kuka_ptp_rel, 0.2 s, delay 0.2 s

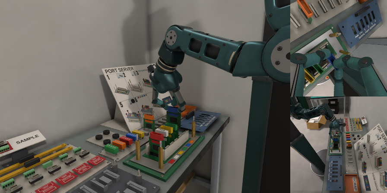R joints 73 -18 126 2 -73 124, 90 -284 145, -44 -29 -85, -83 50 26, 23, tips 0 -28 152, -2 -1 139, -26 15 152. Torso joints 813. Base. Camera 415 270 320, -35 -91 -22, -93 37 -3

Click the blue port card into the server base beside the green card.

PTP_REL {A1 -0.02, A2 -0.18, A3 0.17, A4 -0.02, A5 0.07, A6 0.02}
GRIP(8.5)
